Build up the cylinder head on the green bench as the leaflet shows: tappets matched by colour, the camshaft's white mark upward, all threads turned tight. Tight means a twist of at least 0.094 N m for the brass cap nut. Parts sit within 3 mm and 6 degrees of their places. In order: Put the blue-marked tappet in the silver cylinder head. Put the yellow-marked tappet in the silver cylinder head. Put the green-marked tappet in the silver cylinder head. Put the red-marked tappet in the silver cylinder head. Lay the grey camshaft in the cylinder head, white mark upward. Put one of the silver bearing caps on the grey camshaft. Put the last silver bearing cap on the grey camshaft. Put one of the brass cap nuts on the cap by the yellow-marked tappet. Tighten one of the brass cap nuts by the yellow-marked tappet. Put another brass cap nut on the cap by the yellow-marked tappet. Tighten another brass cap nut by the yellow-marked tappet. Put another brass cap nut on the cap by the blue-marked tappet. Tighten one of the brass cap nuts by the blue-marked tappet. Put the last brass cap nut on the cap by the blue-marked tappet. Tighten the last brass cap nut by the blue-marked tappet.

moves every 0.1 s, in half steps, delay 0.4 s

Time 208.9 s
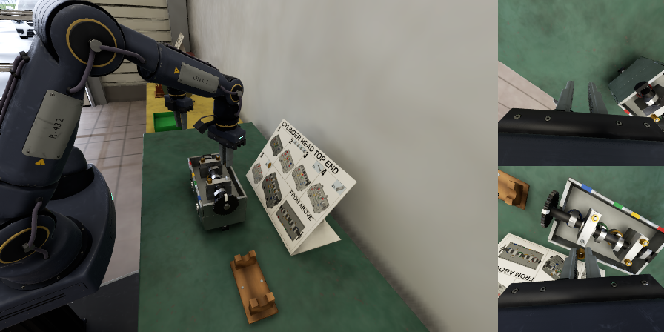C536 R488607397500600499421500561012e440514344 L436609467501600500584500446023e365517456

R499500497500404500500
R499498497500404500500
R499498497500406500500
R499498497500406500500
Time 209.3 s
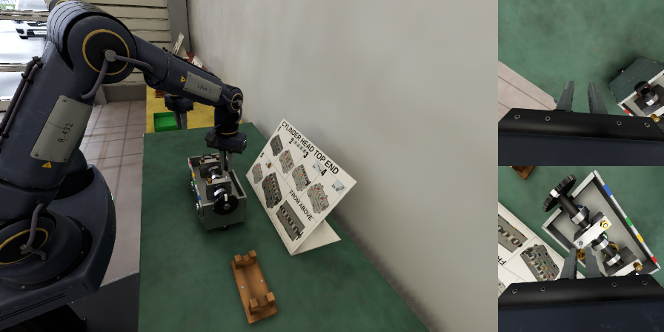C536 R488610397500600500401500512012e444515342 L435609467501600500584499446023e365517456

R499498497500406500500
R499498497500408500500
R499498497501412498500
R499500497501446498500
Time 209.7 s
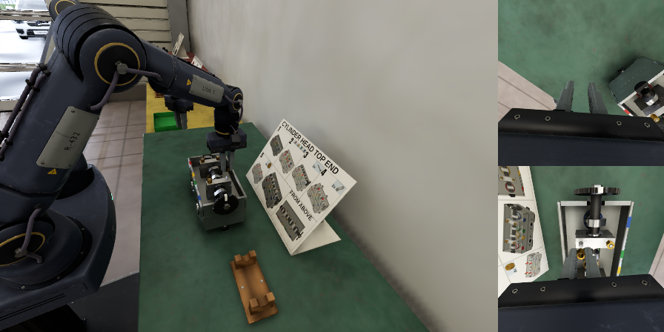C536 R488610397500600500418500443012e449517338 L436609467501600500584499446023e365517456

R499500497500482500500
hold
hold
hold
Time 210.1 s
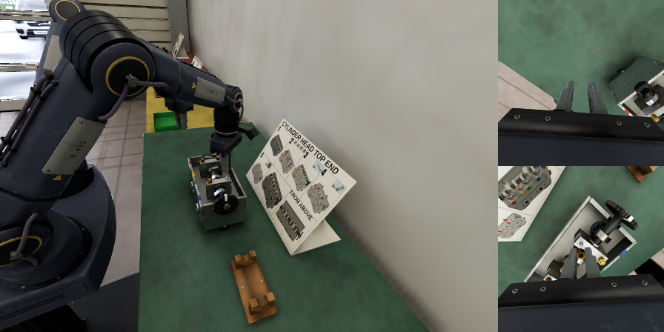C536 R488610397501600500463500407012e452519335 L436609467501600500584500446023e365517456

hold
R499498497
R499498496
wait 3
R498516499
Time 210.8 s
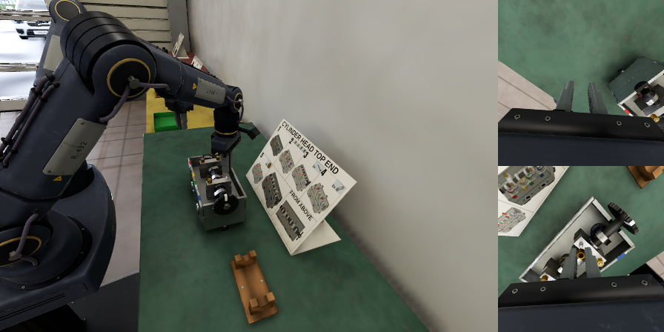C536 R488610397500600500464500407012e452519335 L436609467501600500584500446023e365517456

R498532499
R498530499
R498520499
R497518497
R499516497500506500500
